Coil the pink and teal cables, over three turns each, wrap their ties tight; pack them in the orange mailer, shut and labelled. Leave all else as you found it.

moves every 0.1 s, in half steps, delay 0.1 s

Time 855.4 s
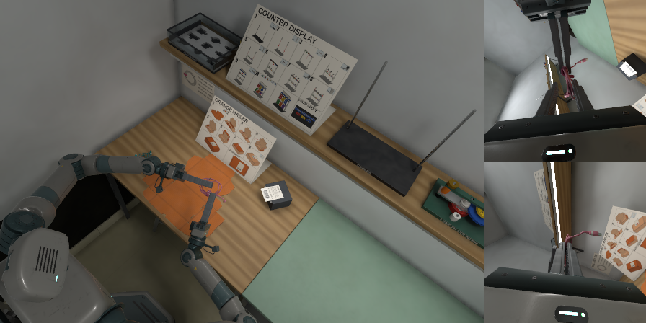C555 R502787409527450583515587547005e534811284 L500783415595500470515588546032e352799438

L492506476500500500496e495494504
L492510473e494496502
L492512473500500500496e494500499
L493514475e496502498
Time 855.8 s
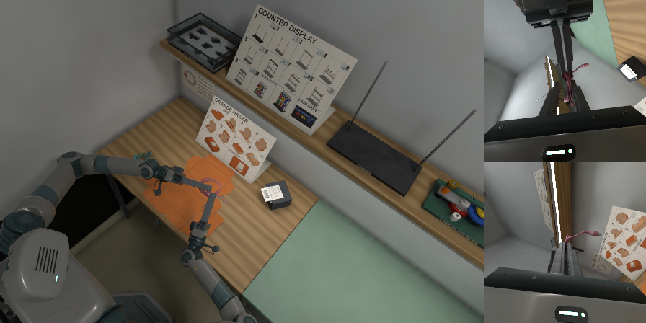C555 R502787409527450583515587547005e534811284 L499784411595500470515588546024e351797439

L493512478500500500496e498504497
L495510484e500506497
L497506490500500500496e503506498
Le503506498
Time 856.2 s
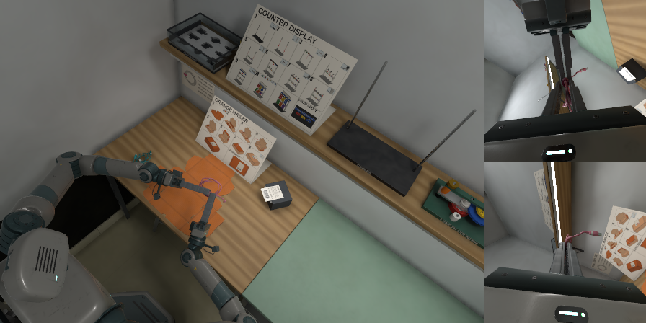C555 R502787409527450583515587547005e534811284 L498787409596500471514588546017e350797438

L501498494500500500496
hold
L499496493500502500496
hold
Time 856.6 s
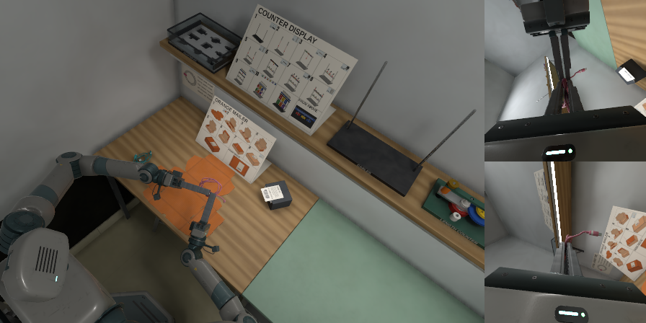C555 R502787409527450583515587547005e534811284 L498787409596500471514588546011e350797438

L499496493500502500497
hold
hold
hold
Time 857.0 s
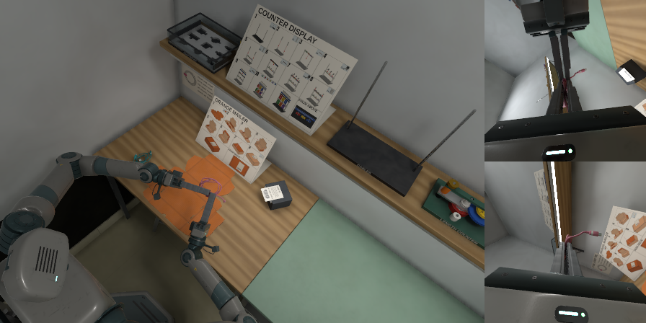C555 R502787409527450583515587547005e534811284 L498788409595500470514588546010e350798438

hold
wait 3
L499496493499500498516
hold
hold
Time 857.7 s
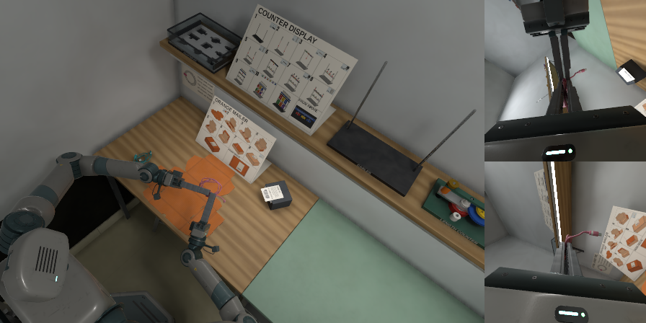C555 R502787409527450583515587547005e534811284 L498787409595500470514588546016e350798438

hold
L496498495502500499510
L492500493
L481504489500500500504
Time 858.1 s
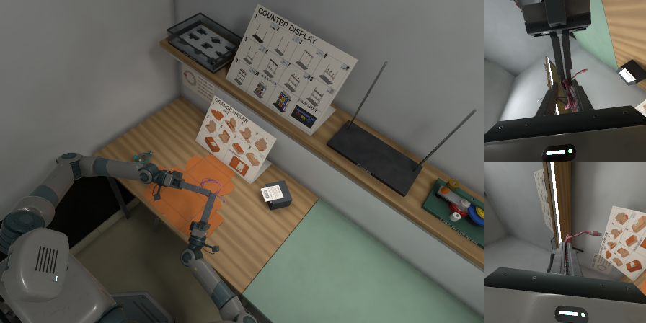C555 R502787409527450583515587547005e534811284 L498787408595499470515588545036e350798438

L469506489
L454508490
L441506495
L446502499
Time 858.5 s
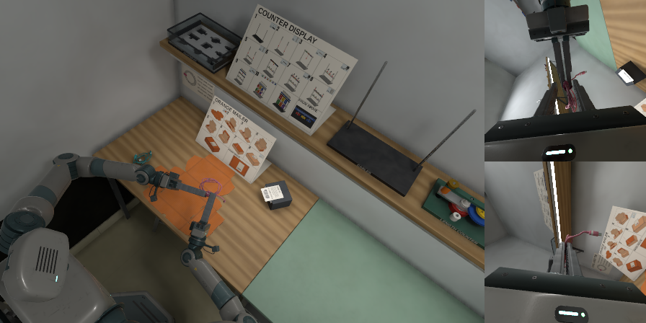C555 R502787409527450583515587547005e534811284 L494789407595499470515588545040e345799437

L464500500
hold
hold
hold
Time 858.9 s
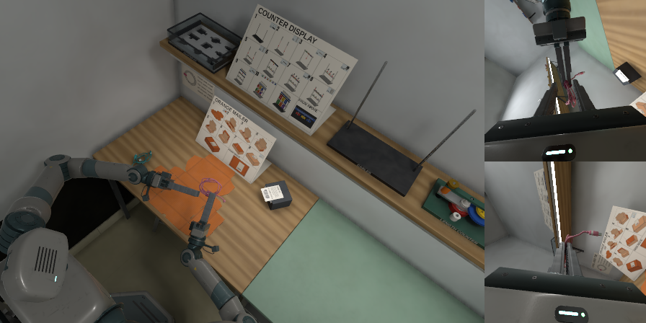C555 R502787409527450583515587547005e534811284 L487789408595499470515588545040e338800436

hold
hold
B500498500
B502490499
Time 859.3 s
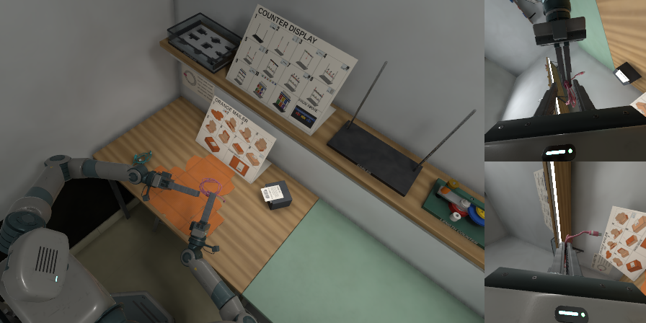C555 R502787409527450583515587547005e534811284 L487789408595499470515588545040e338800435

B504477497
L507498492501500502500 B505469497
B504473497
hold
